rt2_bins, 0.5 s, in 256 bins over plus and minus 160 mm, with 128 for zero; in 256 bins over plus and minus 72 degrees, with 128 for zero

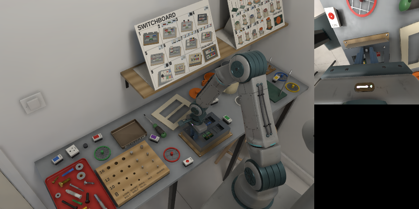R 435 -109 74, 0 0 -100, 97 -26 0, 17. Base. Camera 13 599 1182, 47 -49 -74, -72 -70 0

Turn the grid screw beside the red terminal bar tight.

0 128 128 128 128 128 230 216 128 128 128
